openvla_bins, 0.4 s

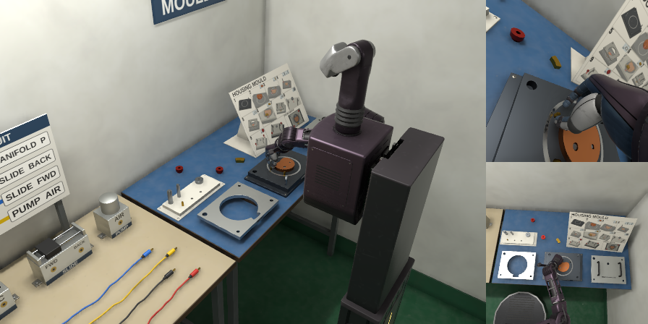R 113 8 1775, -2 82 57, -48 -51 72, 10, tips 13 24 104, 12 55 105, 5 37 62, -8 34 56, -18 33 50. Base. Camera 1070, 0 -82 -57

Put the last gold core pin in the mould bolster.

128 123 125 128 128 128 30 128 128 128 128 128 128 128 128 128 128 128 128 128 128 128 128 128 128
